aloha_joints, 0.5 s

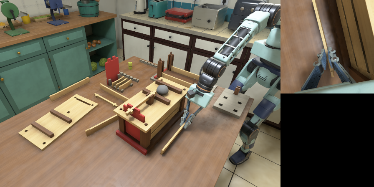R joints -15 74 2 48 -8 40 -11, 768 202 32, 33 5 -94, 50 -85 14, 7. Torso joints 393. Base. Camera 1165 656 625, -29 -75 -60, -94 35 0
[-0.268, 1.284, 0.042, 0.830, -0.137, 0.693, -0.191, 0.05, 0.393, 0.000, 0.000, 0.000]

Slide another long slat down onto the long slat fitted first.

[-0.271, 1.249, 0.043, 0.849, -0.136, 0.708, -0.189, 0.00, 0.393, 0.000, 0.000, 0.000]
